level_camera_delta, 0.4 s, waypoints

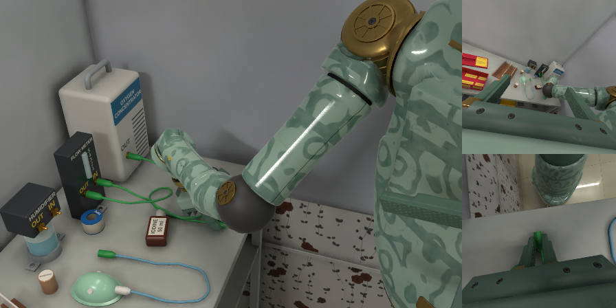R -36 764 761, 41 91 -8, -23 1 -97, 14. L 113 305 257, -75 27 60, 51 -35 79, 110. Base. Camera 1580, 0 60 80, 100 1 0

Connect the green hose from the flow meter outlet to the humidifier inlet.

R500494500500501500486 L500500500 B500500500
